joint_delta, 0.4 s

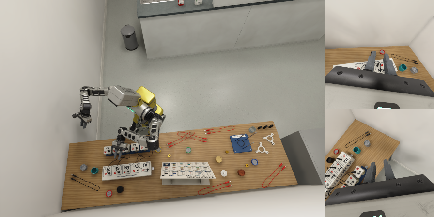R joints 94 53 -58 119 73 -101 58, 470 -221 1120, 64 0 -77, 0 -100 0, 23. L joints 137 34 -119 129 -121 93 -64, 472 187 1106, 83 37 -42, 41 -91 0, 23. Torso joints 359. Base. Camera 372 653 2467, -29 -30 -91, -63 78 -5

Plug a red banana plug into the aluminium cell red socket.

R500500500500500499500500 L536590484511487476422500 B500500500
